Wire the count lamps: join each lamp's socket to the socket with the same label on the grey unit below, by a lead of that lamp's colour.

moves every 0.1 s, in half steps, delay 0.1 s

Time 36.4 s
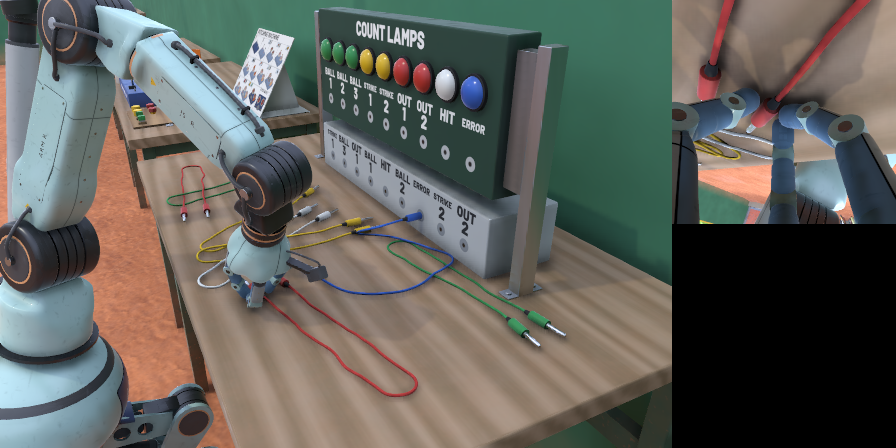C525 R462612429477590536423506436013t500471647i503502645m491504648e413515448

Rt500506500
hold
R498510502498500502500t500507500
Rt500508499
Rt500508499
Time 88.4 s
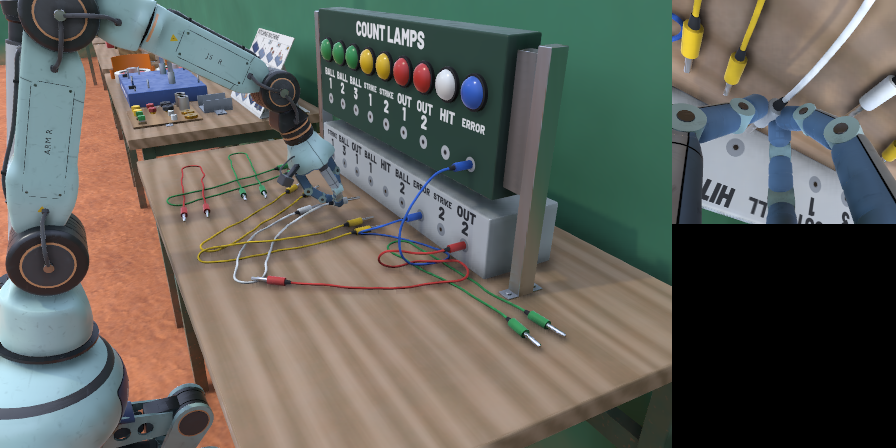C525 R494604503539591516452505588004t500478644i501501644m492500647e398510459

hold
R514500509500500498500
R532498521
R543498527500502498500
R547500528
R542500523
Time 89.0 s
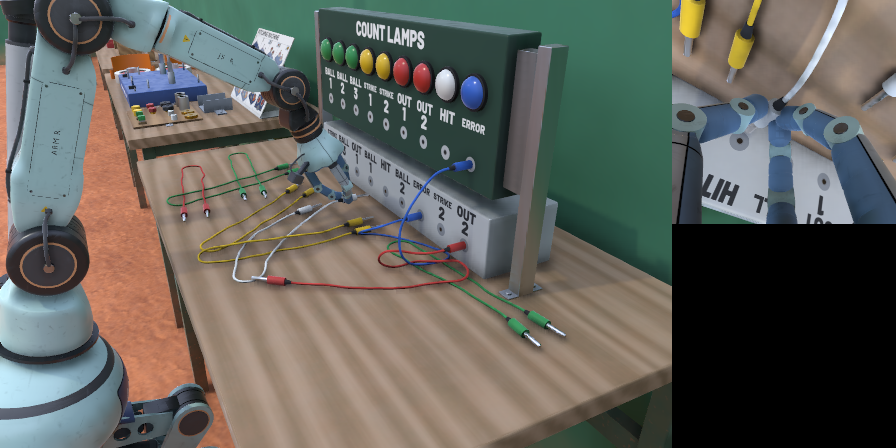C525 R500603507540590516453505588004t500478644i501501644m492500647e404512461

R533500517500500498500
R526502514
R522504513
R516502510
R513500505
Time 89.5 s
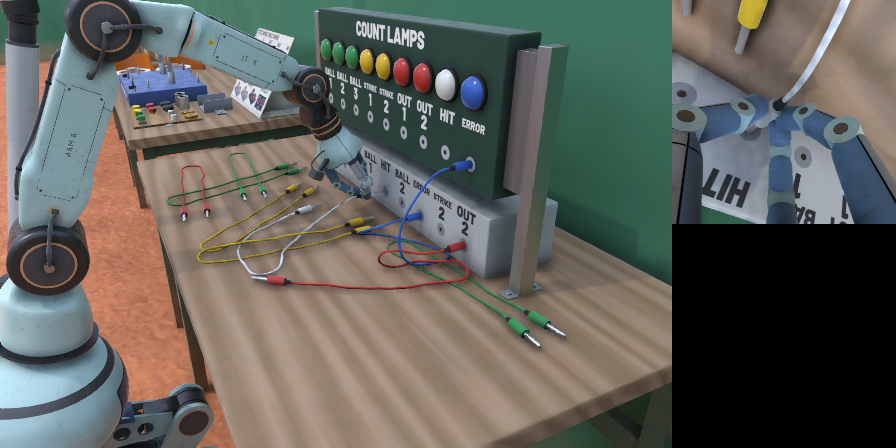C525 R508604512541590516453506588004t500478644i501501644m492500647e411516465

hold
hold
Rt500528484i467481464m539481460
Rt500531480i464479458m542480453
R504500501t500534477i462478452m544479447
R511500504
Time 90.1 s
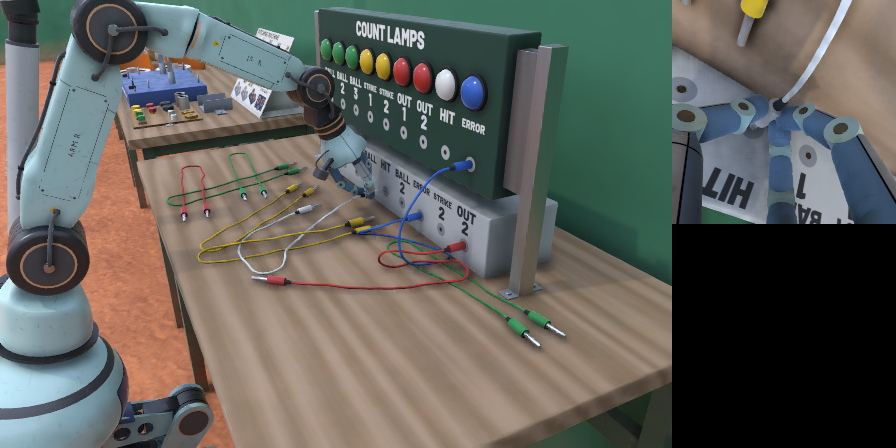C525 R510604513541590516453505588004t500479644i501501644m492500647e412516466

R518500510
R522500511t500533478
R524500511
R526500512
R524502511t500529481i461478451
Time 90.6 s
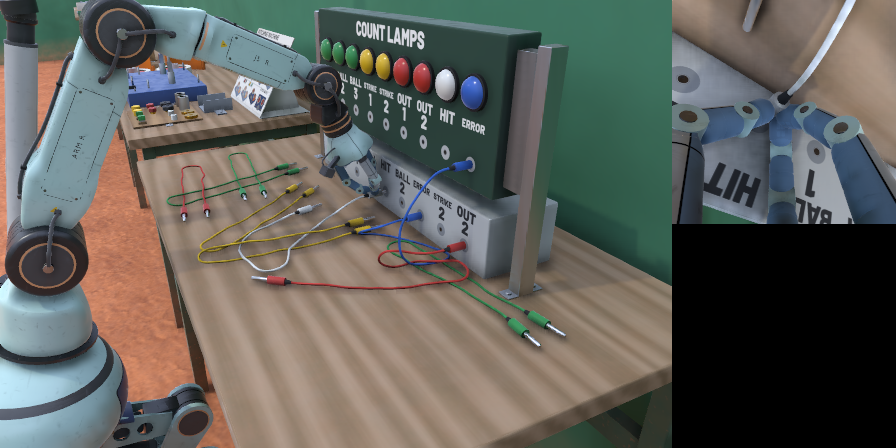C525 R513603514541590516453506588001t500484641i502501645m494501647e415518467

Rt500528482
Rt500527483i462478452m543480449
R509514504t500517490i465480460m539486458
Rt500514492i468482466m536488464
Rt500512494i470483470m534488468
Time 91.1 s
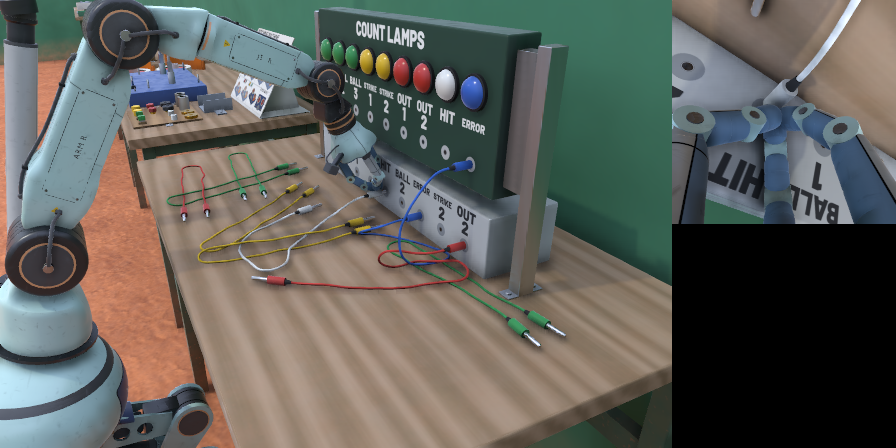C525 R515602515542589516453506588000t500490639i501501644m494495645e416518468

R506514501t500507498i480488481m525493478
R500514498t500496504i504498497m503505495
R501514496t500488507i522506503m486515501
R499512496t500487508i523506504m484517502
R488512489t500484509i516506503m481516503
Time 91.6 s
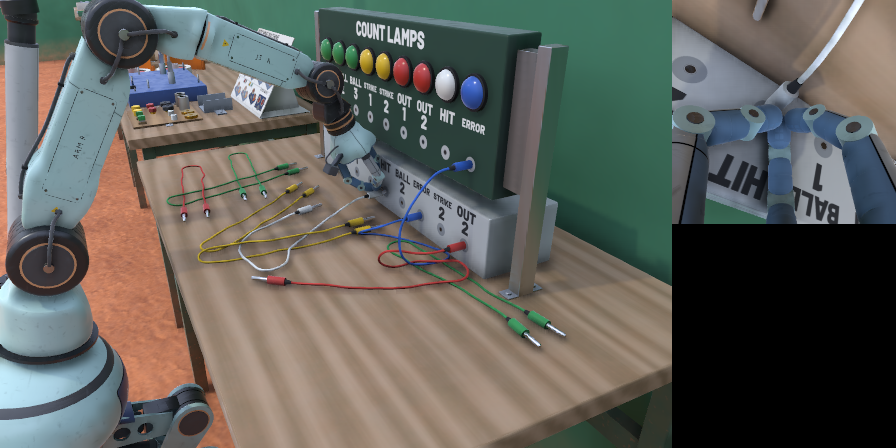C525 R515602514542589517453506588004t500489640i508508644m493502644e416518468

R473510482t500489505i508503501m482513502
R463502480t500497501m485509502
R465500482t500501499m497501501
R480500490m504497500
Rt500502499m506495500
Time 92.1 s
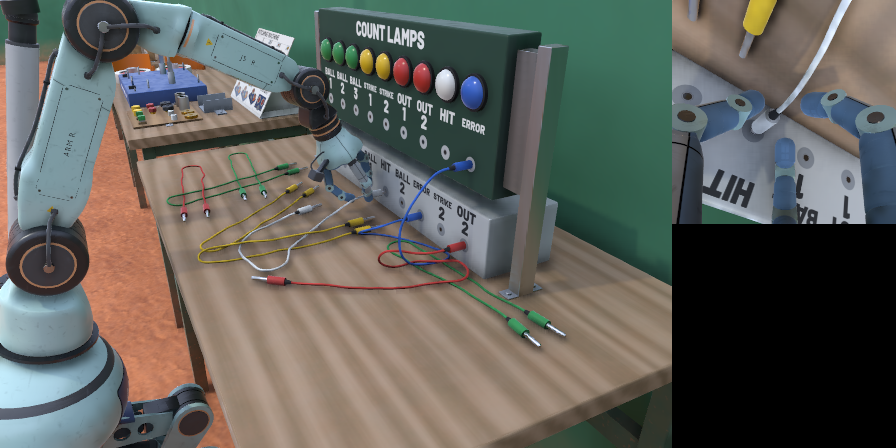C525 R507604510541590516453506588036t500475647i520512646m474516647e410515465

hold
hold
R498500500t500505500i496498500m504498500
Rm504498500
R498500500t500505500i496498500m504498500
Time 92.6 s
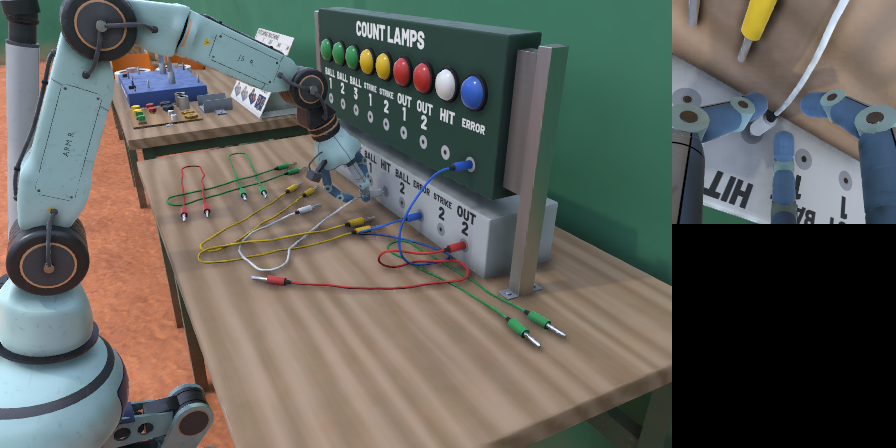C525 R507604510541590516453506588028t500479646i519511646m480511647e409515464

Rt500505500i496497500m504497500
Rt500505500i496497500m504497500
Rt500505500i496497500m504498500
Rt500505500i496498500m505498500
Rt500505500i496498500m505498500
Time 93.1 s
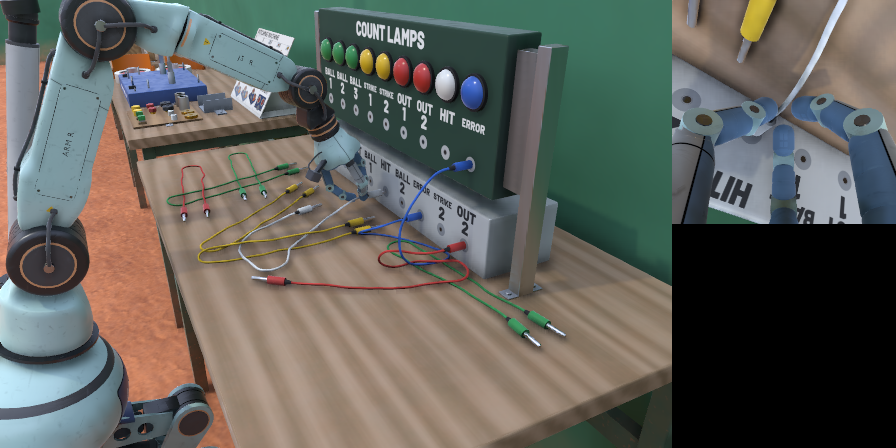C525 R507604510541590516453506588014t500486647i513507647m486508647e409514464

R502500500t500505500i496498500m505497500
R505500503t500506500i496497500m505497500
R511500506t500506500i495497500m505497500
R516500510t500501499i495497499m505497499
R524502513i493496499m505497500
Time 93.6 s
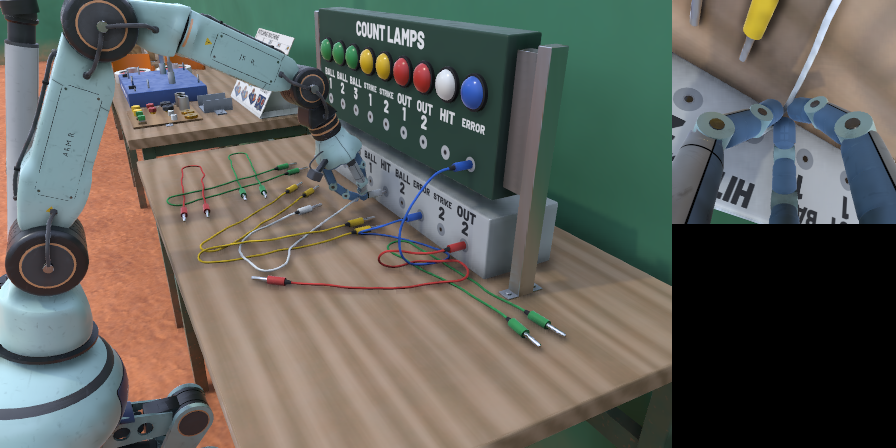C525 R508603510541590516453506588004t500490648i510506648m493505647e410515464

R527504516i497498498m504496499
R528504514m501496501
R532504515i492497497m497497501
R528504514t500507497i486493493m503493496
hold
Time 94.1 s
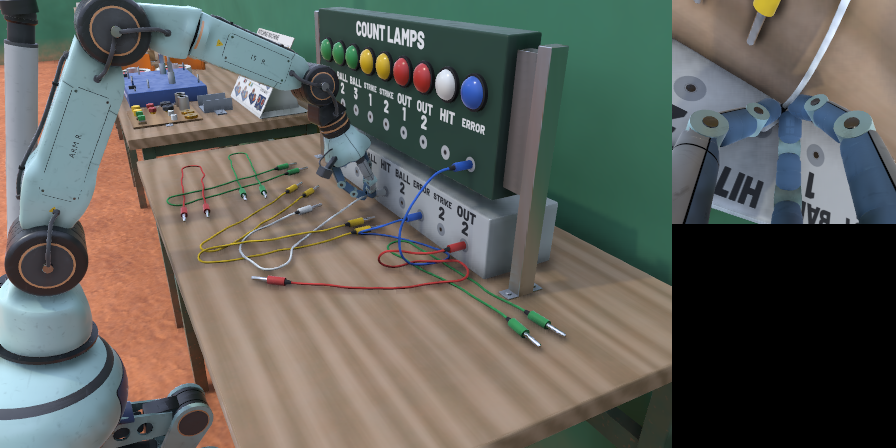C525 R512603512540590516453506588004t500488647i512505649m500505646e414517466

hold
R505504505m503494497
R500504502t500502498i492497495m498497499
R498504502t500494499i502503497m488503501
R494502499t500489500i509507498m481507502
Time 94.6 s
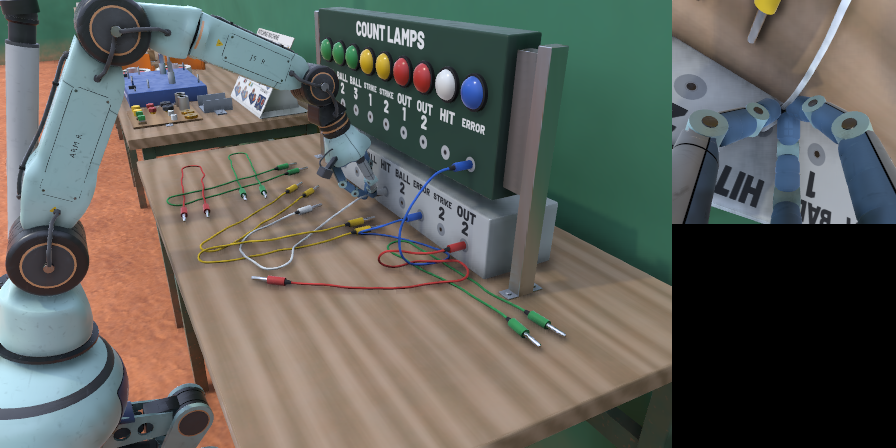C525 R512603512541590516453506588003t500488647i510505648m499505645e414517466

R489490496t500489500i511507498m482507502
R484472490i509505500m487505501
R471456482t500497500
R461448469
R453456451
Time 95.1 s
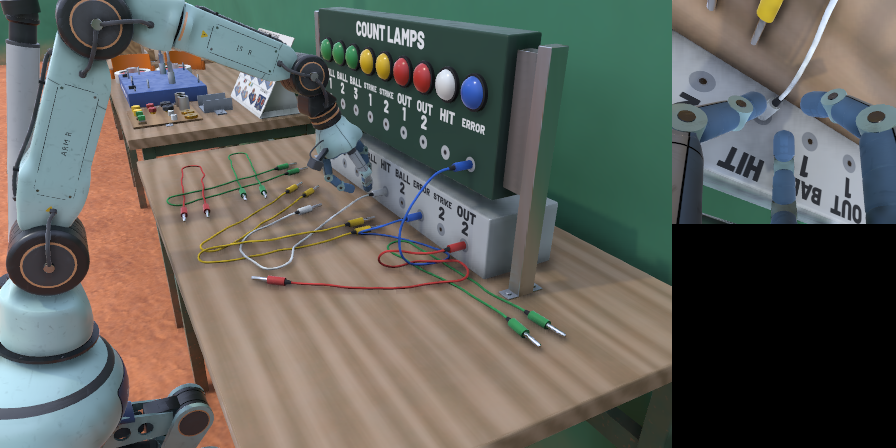C525 R507596509541590516453506588031t500476646i520512646m480511646e408514464

R450476438500502502500
R460506438499502504500
R476532448
R501548476
R516552499
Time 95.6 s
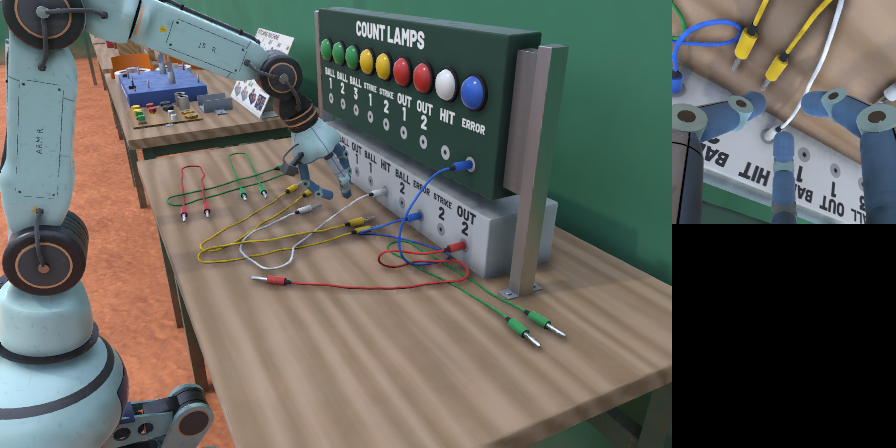C525 R497596494540590516454505589032t500476646i521512646m479512646e395509457

R521544508
R515530507
R507514504
hold
hold
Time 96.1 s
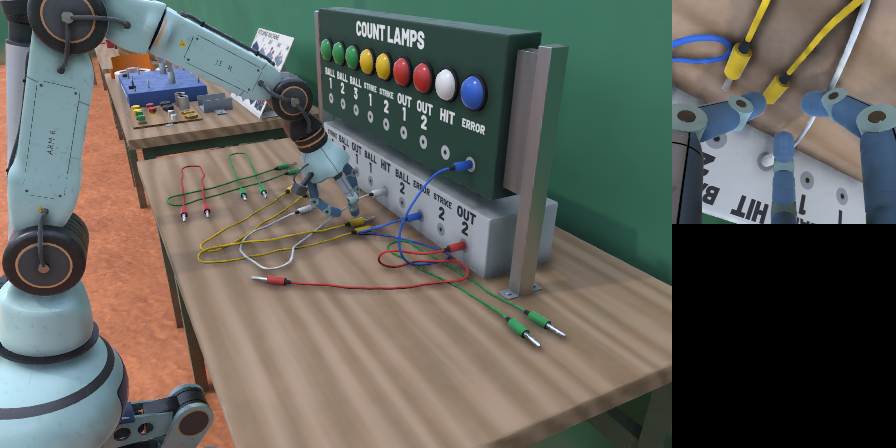C525 R501605496540590516454505589032t500476646i521512646m479512646e402511460

hold
Rt500488500i491495500m507496500
hold
Ri492496500
hold
hold
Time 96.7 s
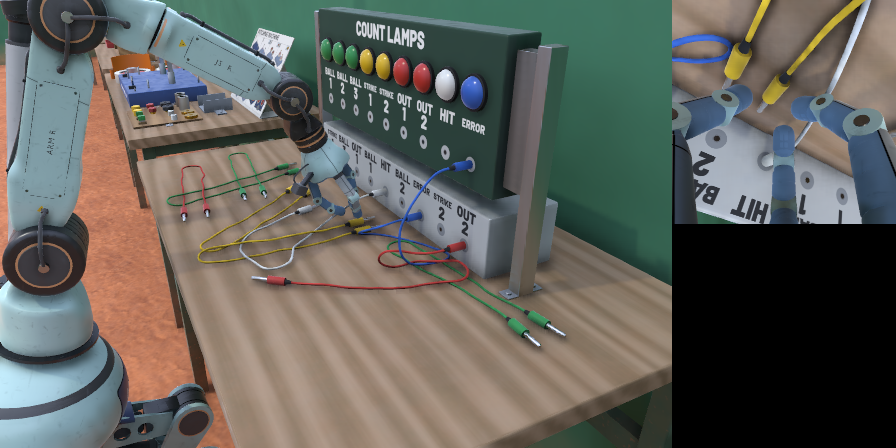C525 R501605496540590516454505589028t500464647i513507646m485508646e402511460

hold
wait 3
R500516500t500505500i496498500m504498500
R502532502
R502536502t500505500i496497500m504498500
R500530500t500505500i496497500m504498500
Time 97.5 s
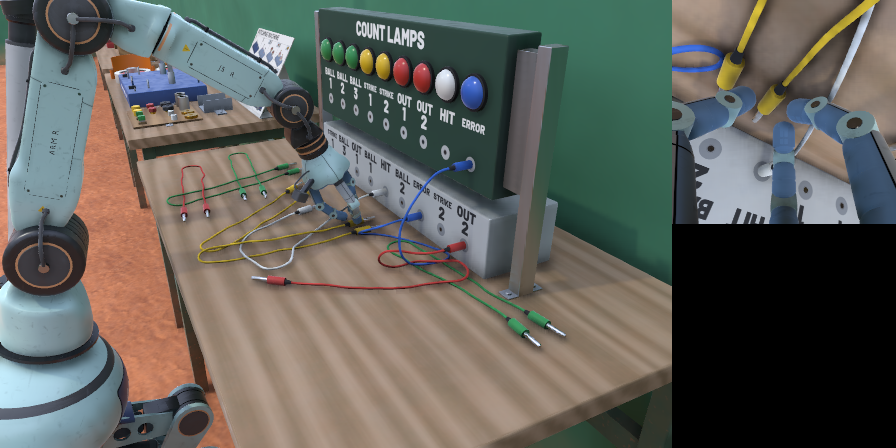C525 R501609496540590516454505589021t500468646i509505647m489506646e403512460

R500518500t500505500i496497500m504498500
Rt500505500i498498501m504498500
Rt500505500i499499502m505497500
Rt500505500i498498501m506497499
Rt500506500i497498501m508497499
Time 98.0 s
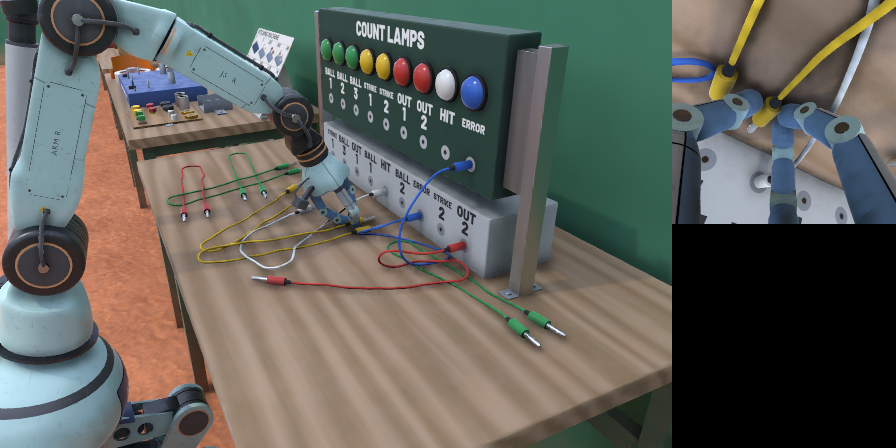C525 R501612496540590515454506589011t500473647i502501646m490504648e405512461

Rt500501500m509496498
Rt500503499i499500500m507498497
Rt500518492i482490485m525487481
Rt500533482i467482465m540479460
R500506500t500541472i460478446m546476442
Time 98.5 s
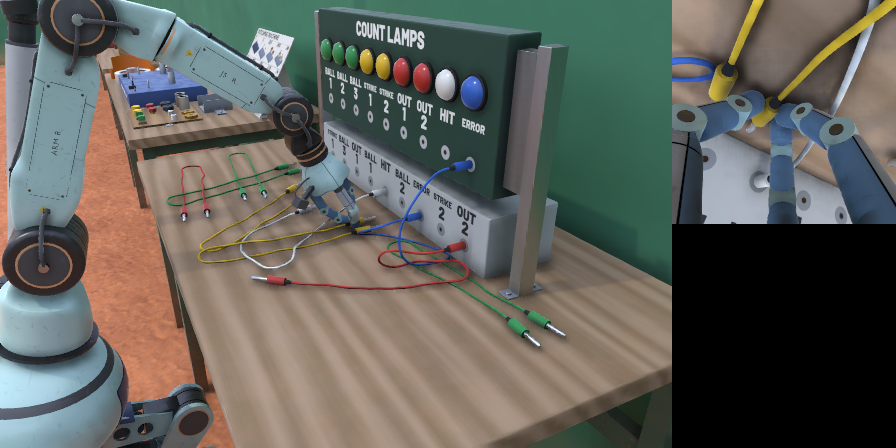C525 R501612496540590515454506588007t500476647i502500646m492501648e405512461

Rt500539473i460478448m545478444
Rt500538474i461478449m545478445
Ri462478450
hold
hold
R494486501
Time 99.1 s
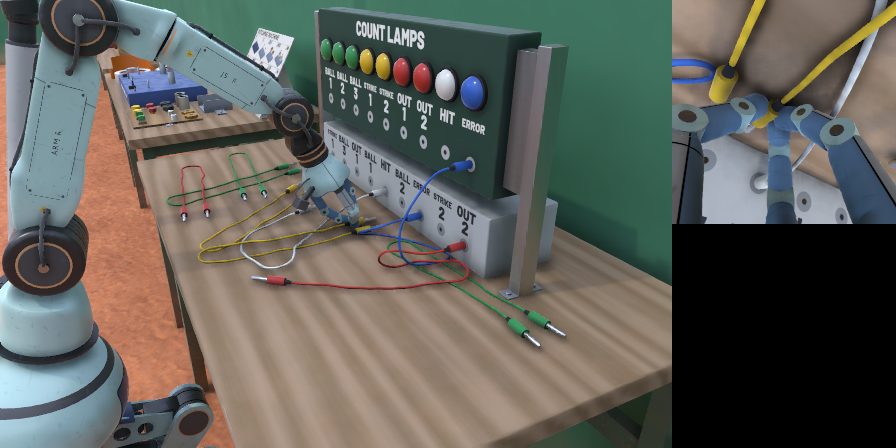C525 R501612496540590515454506588004t500478645i500500645m491500648e405512461

R488464499
R484436501t500535478i463478454m545479449
R479418502500498502500t500530483i467480464m541481459
R476406505t500526485i470482469m539483464
R476402509t500530482i467480463m542481458
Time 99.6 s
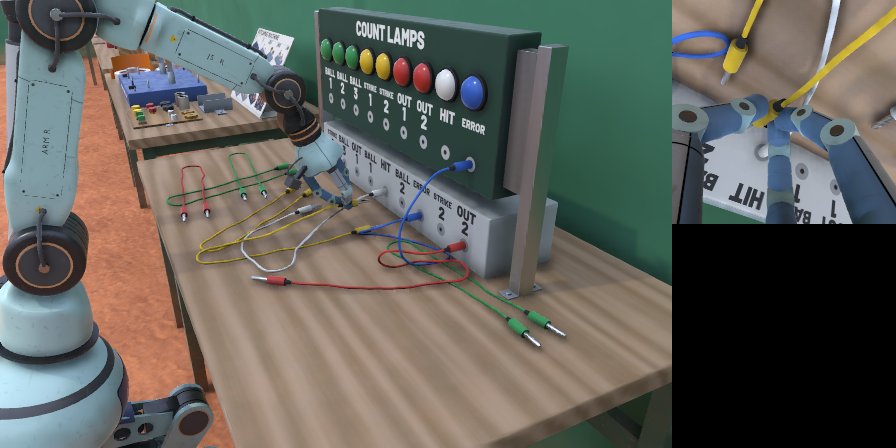C525 R497599496540590516453505588005t500479645i499501645m491500648e397510458

R479398514t500533479i464478456m544480451
R482404517500498500500t500536475i462477450m546478444
R488416520
R495430522
R508460520t500534478i464478454m545479448
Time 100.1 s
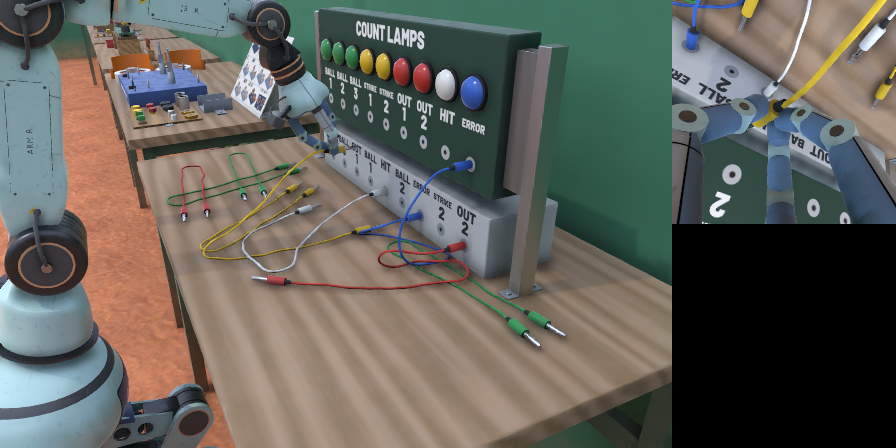C525 R492573500539590516452505588005t500479645i499501644m491500648e389508454

R515488517t500530482i467479461m543481455
R512500511t500526486i471481469m539483464
hold
hold
hold
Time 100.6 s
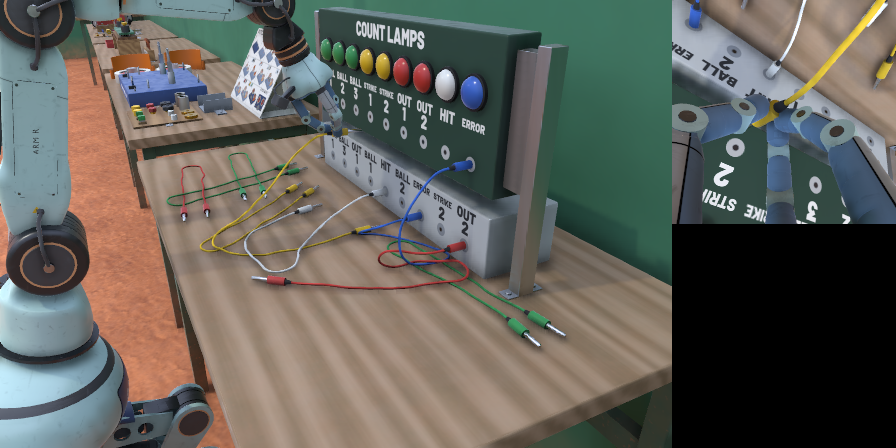C525 R494568503539591516452505588006t500479645i498501644m490500648e391508455

R514498509500492500500
R531498517500486500500
R540498523500484502500
R544498526500486500500
R539500520500492500500
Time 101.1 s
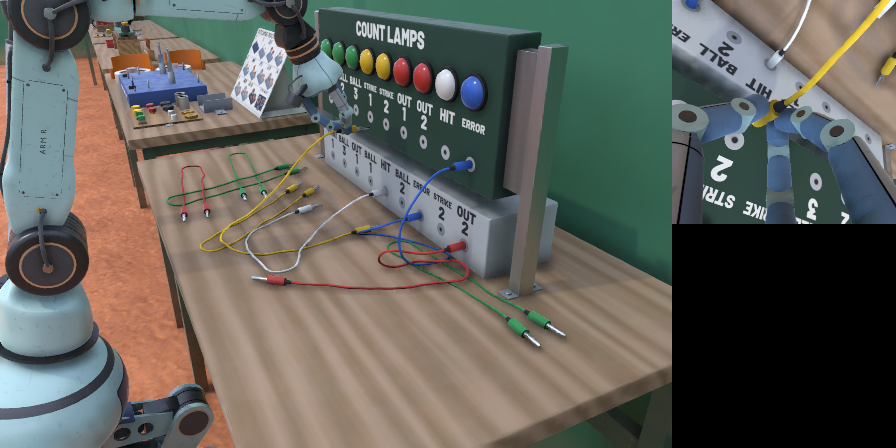C525 R499567507537591519445505583006t500479645i498501644m490500648e397510458

R531502517
R525504516
R520506512
R517502508
R513498505
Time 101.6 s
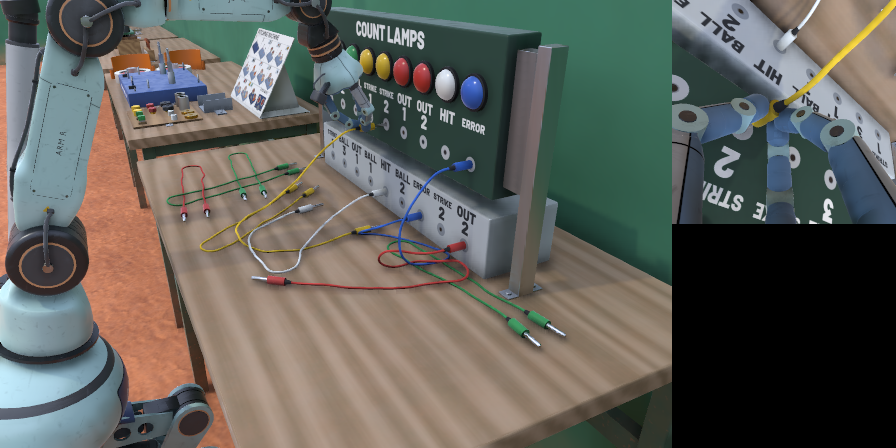C525 R508568511536591520442505581006t500479645i498501644m490500648e406513462

R507498504
hold
Rt500530482i468480463m542481457
Rt500533479i465478457m545480451
Rt500536476i463477451m547479444
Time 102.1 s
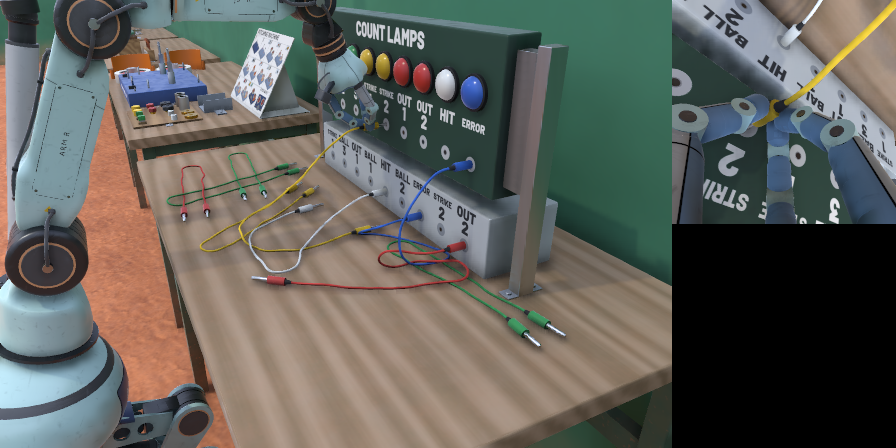C525 R509568512536591520442505581005t500479645i498501644m490500648e408514463

R509500504
R515500507
R517502508
R517502508
hold
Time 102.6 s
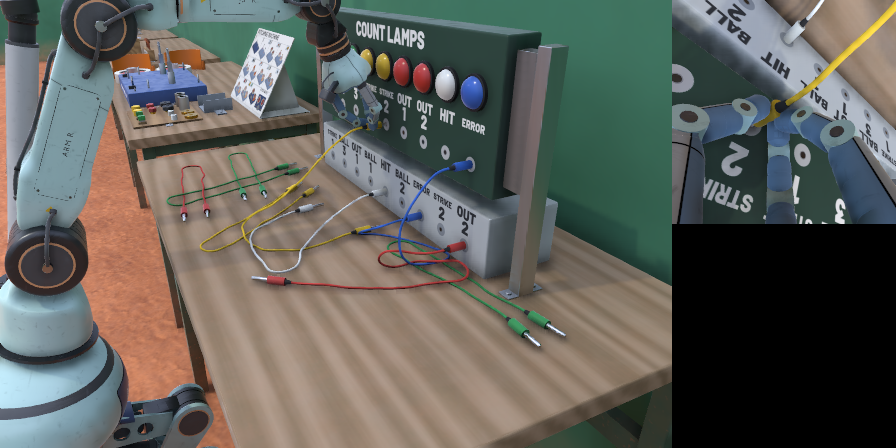C525 R511568513536591520442505581005t500480645i498501644m491500648e410515464

hold
R504502503t500527484i469480466m540481462
R500502500t500510496i487492491m516492491
R498502498t500498501i501500500m499501500
R499500496t500496501i503501500m498502500
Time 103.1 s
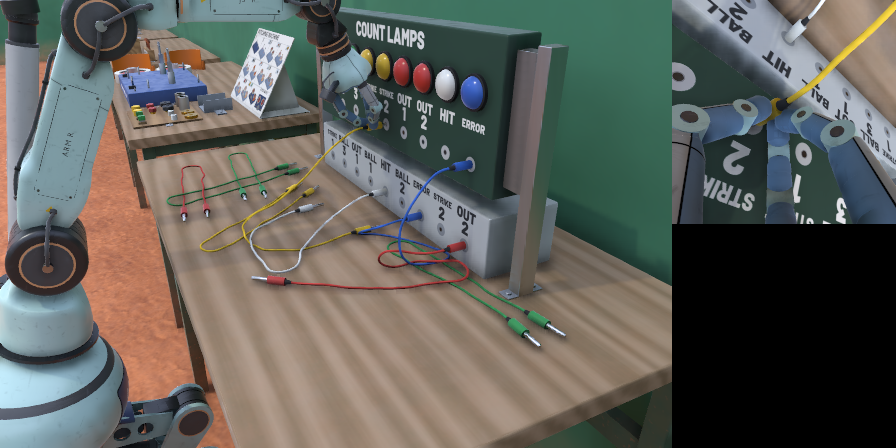C525 R511568513537591520442505581006t500480644i499502645m489500649e410515464

R492500490t500495500i505502500m497502499
R481500484t500489501i519509501m490509498
R475500484t500489501i524510501m492509498
R478500489t500496501i519508501m493508498
R487500495t500503501i508504501m498504499
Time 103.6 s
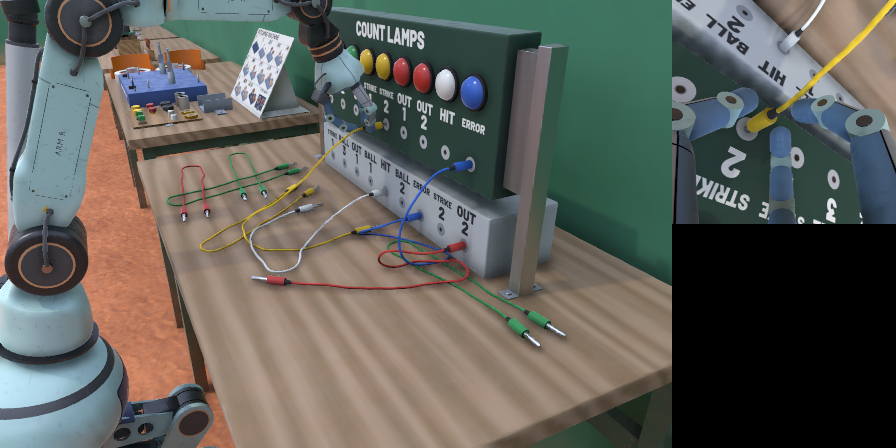C525 R507568510537591520442505581032t500468646i516510645m480509647e406513462

Rt500508500i502501501
R500500500t500507500
Rm500501500
Rt500504500i497498500m505498500
Rt500504500
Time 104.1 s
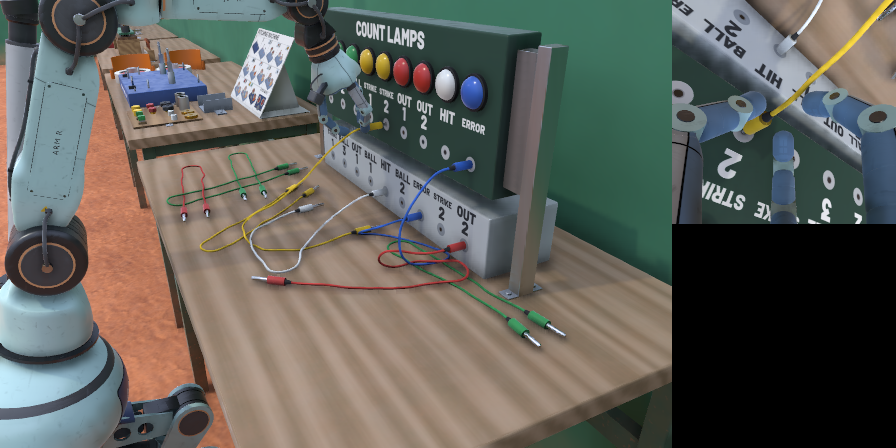C525 R506568509537591520442505581032t500476646i521512646m479511647e404512461

R502500500t500504500i496498500
Rt500504500i496498500m505497500
Rt500504500i496498500m504498500
Rt500504500i496498500m505497500
Rt500504500i496498500m505497499
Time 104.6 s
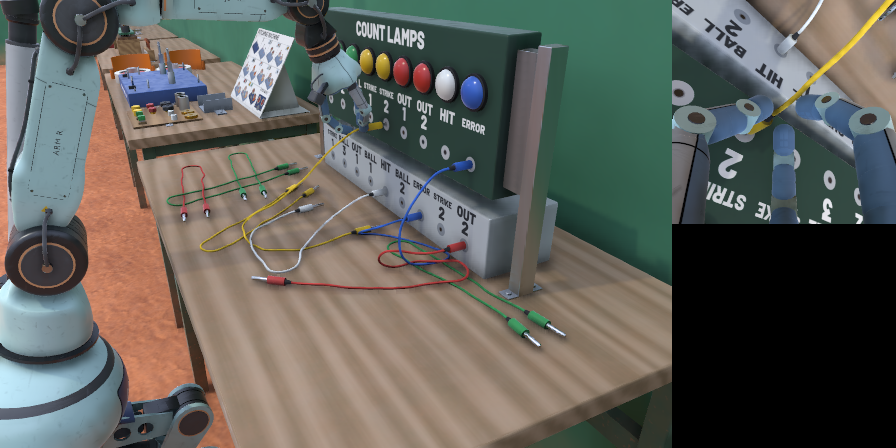C525 R506568509537591520442505581018t500482646i516509646m486508647e404512461

Rt500504500i496498500m505497500
Rt500504500i496497500m504498500
R502500500t500504500i496497500m504498500
R505500503t500504500i496497500m505497500
R511500506t500505500i496497500
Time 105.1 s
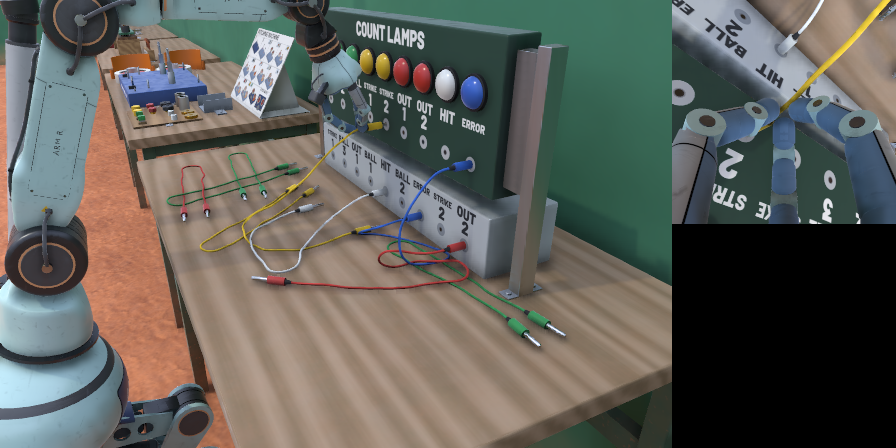C525 R507568509537591520442505581006t500488647i511506647m492504647e404512461

R517500508t500499500i495497500m505497500
R522502511t500499500i494496499m500499500
R524504513i493496498
R526504512i491495498m497499500
R530506514
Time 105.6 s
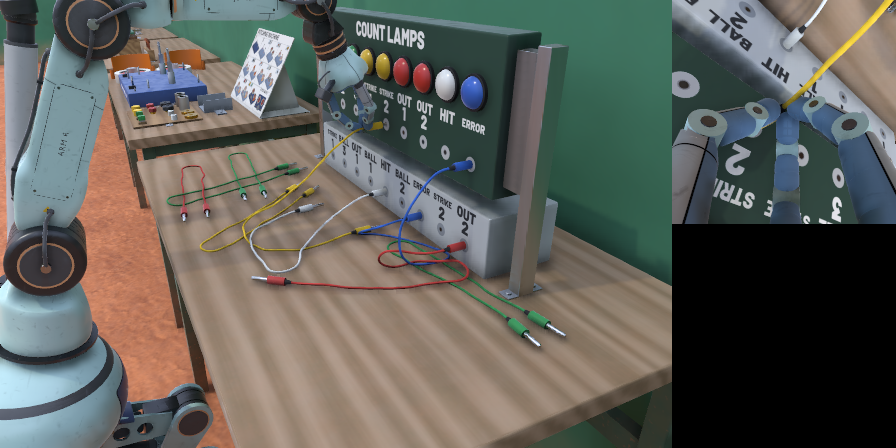C525 R510567511536591520442505582003t500488647i510506649m498505646e408514463

R526506514i490494497
Rt500515492i476486482m516487487
Rt500529481i461477461m532478468
Rt500538469i454473440m539473449
Rm538475451
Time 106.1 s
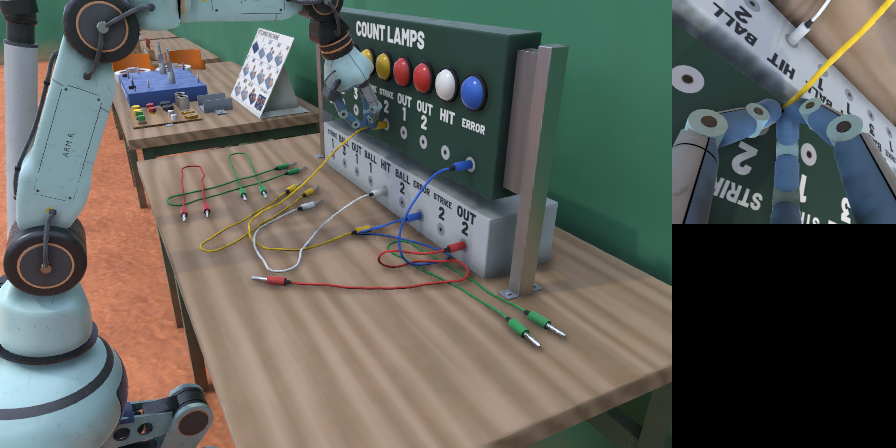C525 R512567512536591520443505582000t500489646i508504649m499504645e411515464

Rt500536471i454474445m537475452
R505504505t500527480i463479461m527480469
R500504502t500506494i488493487m503495492
R496504501t500490500i509506496m482506501
R490502498t500487501i513508498m480508502
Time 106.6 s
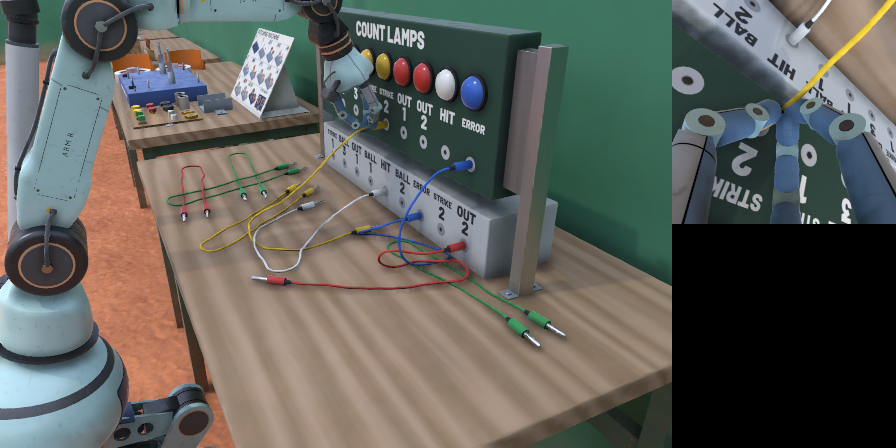C525 R512567512537591520443505582001t500488644i508505647m498504643e410515464

R481490492t500486503i515509500m483508504
R470480486t500492502i510506502m490505503
R453476470500502500500t500499501i503502501
R442480453500504500500i499499501
R446504438500510500500
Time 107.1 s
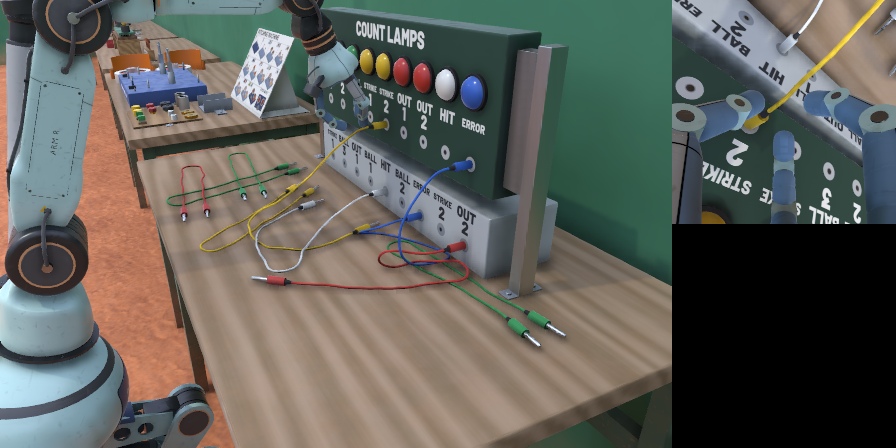C525 R503563507537591520443505582033t500475647i522513647m480512647e402512460

R456532427500516500500i499499500
R469554426500516500500
R476564430500516500500
R489574445498516502500
R503584458498516502500
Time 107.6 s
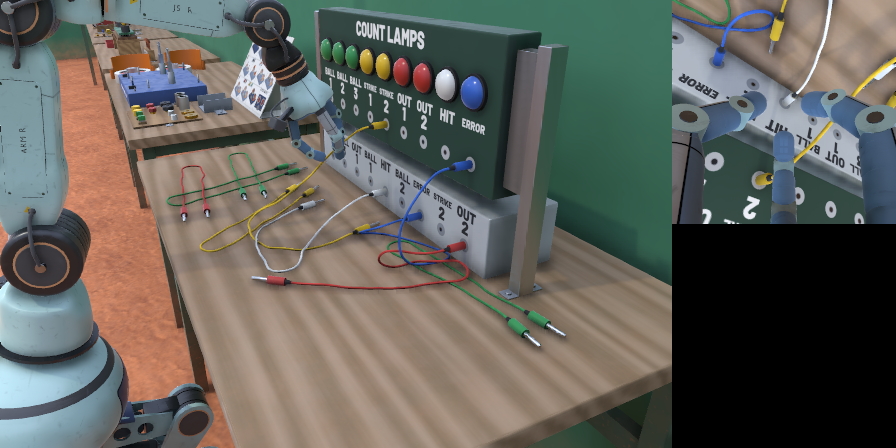C525 R494575487540590516455505589031t500476647i520512647m479512647e386508455

R521592480
R533592501500504500500
R534582511
R532566515
R524548511
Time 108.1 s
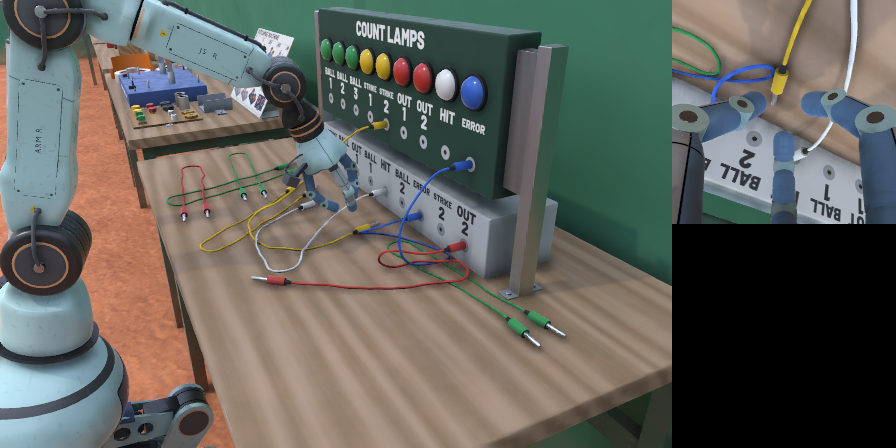C525 R501599485540591513461505592031t500476647i520512647m479512647e396510458

R517532508
R507516504
hold
hold
hold
Rt500488500i491495500m507496500
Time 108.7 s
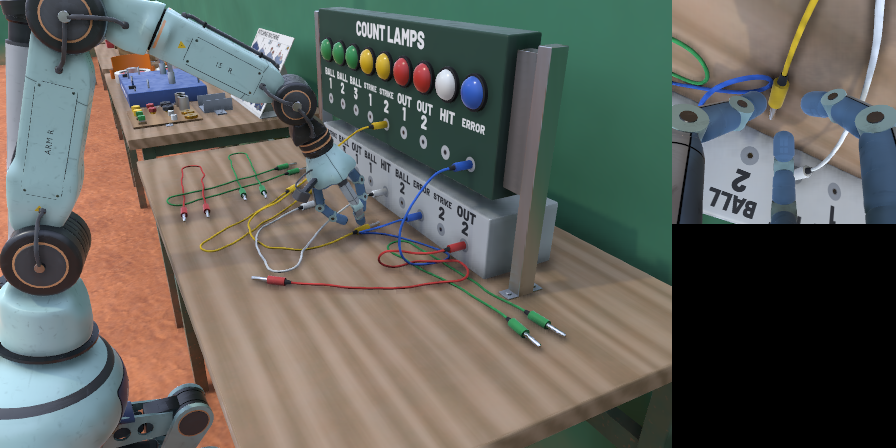C525 R504605487541591513461505592031t500476647i520512647m479512647e402511459

hold
hold
hold
hold
hold
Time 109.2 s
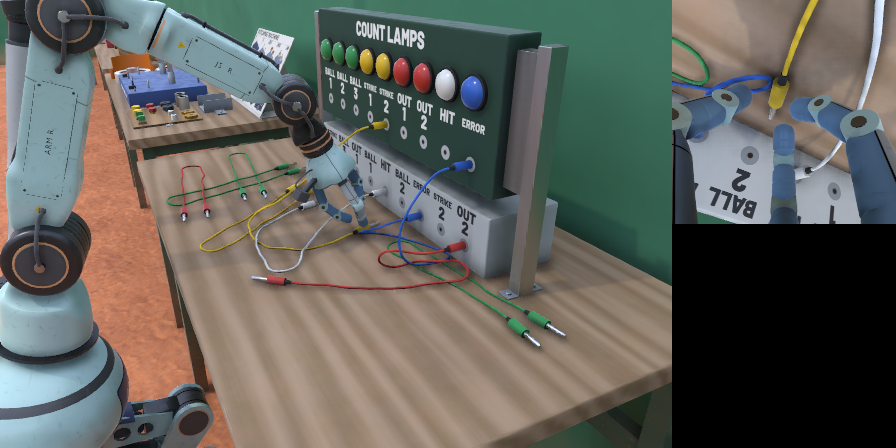C525 R504605487541591513461505592027t500464647i511507647m486508647e402511459

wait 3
R495494497500486500500
R489488494500470500500
R488484491500464500500
R490486490500468500500
R484492487500482500500
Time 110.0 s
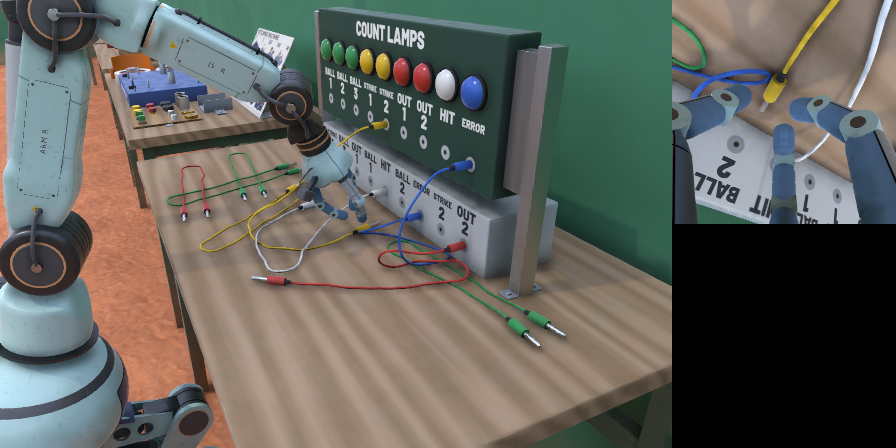C525 R501602485537591520442505582027t500464647i511507647m486508647e400511459

R475500484500494500500
R471504482
R473506482
R482512488
R491520494
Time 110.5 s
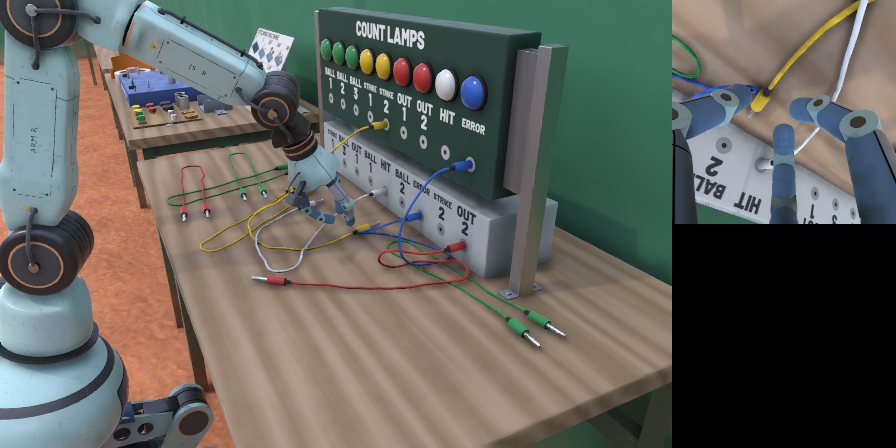C525 R495603481536590522438506578027t500464647i511507647m486508647e395509458

R496526497
R498526500
R505526505
R514524511
R519516514
